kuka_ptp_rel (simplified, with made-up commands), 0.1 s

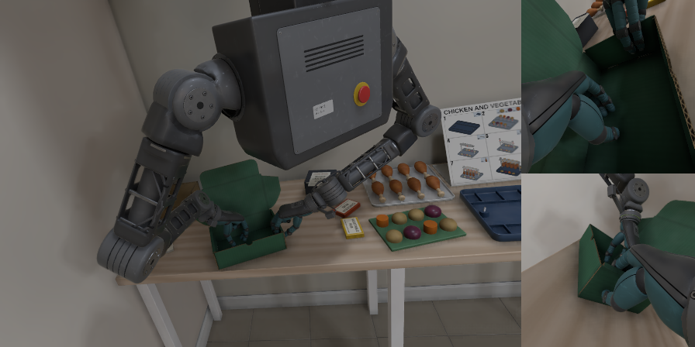R joints -3 45 -73 112 -56 -22 75, 222 -9 32, 25 31 -92, 57 72 40, 5, tips 15 44 121, 23 62 125, 7 67 127, -10 43 58. L joints 5 39 -45 102 61 -52 -54, 334 109 18, 0 1 -100, -9 100 1, 26, tips 14 -26 125, 23 -67 125, 6 -66 125, -10 -40 66. Torso joints 626. Base. Camera -523 441 680, 79 -44 -42, -55 -82 -18

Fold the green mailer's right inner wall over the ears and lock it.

R: PTP_REL {A1 2.42, A2 -0.14, A3 -2.16, A4 0.47, A5 5.24, A6 -2.18, A7 -3.34}
R: GRIP(0.0)
R: SET_thumb({thumb_x 0.0, thumb_y -1.1, thumb_z 0.6})
L: GRIP(24.4)
